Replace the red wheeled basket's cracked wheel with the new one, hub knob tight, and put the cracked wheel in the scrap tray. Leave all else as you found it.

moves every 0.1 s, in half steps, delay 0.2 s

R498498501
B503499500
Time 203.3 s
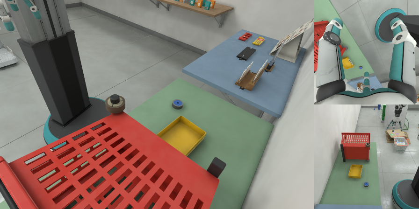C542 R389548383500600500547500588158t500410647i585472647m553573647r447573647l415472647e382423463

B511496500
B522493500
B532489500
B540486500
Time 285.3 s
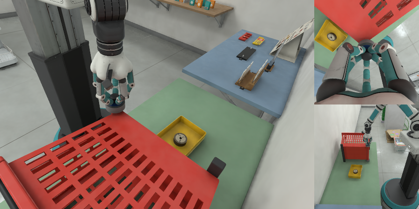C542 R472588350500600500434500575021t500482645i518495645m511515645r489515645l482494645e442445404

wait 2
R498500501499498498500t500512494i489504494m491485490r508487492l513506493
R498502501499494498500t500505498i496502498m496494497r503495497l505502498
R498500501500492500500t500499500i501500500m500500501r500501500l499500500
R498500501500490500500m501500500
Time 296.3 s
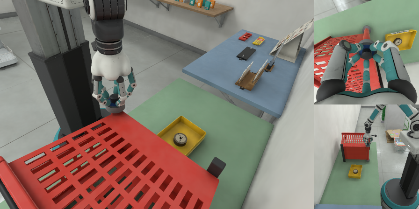C542 R472588350500600500597500478038t500473647i525492646m516522646r484522646l474492646e441444404

R498498501498396501500
R498498501498396501500
R499498503500396500500
R498498501500396500500
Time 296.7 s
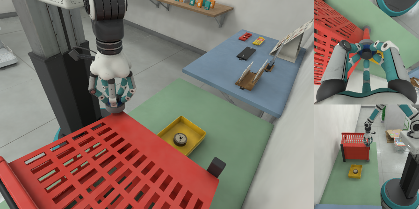C542 R472588350500600500585500552038t500473647i525492646m516522646r484522646l474492646e441444405

R498498501500396500500
R498498501500396500500
R498498501500396500500
R497498502500422500500
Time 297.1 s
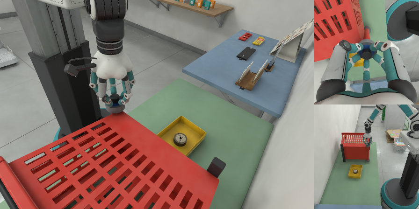C542 R472588350500600500525500597038t500473647i525492646m516522646r484522646l474492646e441444405

R497498502500464500500
hold
hold
R498498501500504500500t500503499i499500500m499499500r501499500l501500500
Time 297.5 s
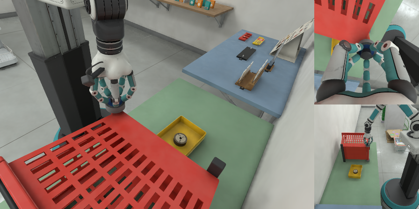C542 R472588350500600500471500596038t500473647i525492646m516522646r484522646l474492646e441444405

R498498501500506500500t500506499i496501500m498496500r503497500l504501500
R499498503499508498500t500505500
R499498503499512498500t500504500m497496500r503497500l504501500
R498498501500520500500t500504500i496501500m497496500r503496500l504501500
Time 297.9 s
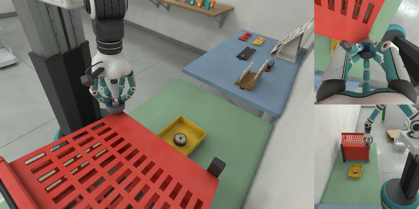C542 R472588350500600500473500596035t500475646i524492646m515521646r484521646l475492646e441444405

R498498501500532500500t500503500i496501500l504501500
R498500501500562500500t500501499i499500499m499499499r501499499l501500499
R498500501500588500500t500506497i493503496m494493495r505493495l508502496
R498498501500602500500t500511493i486505491m490487490r509487490l515505491
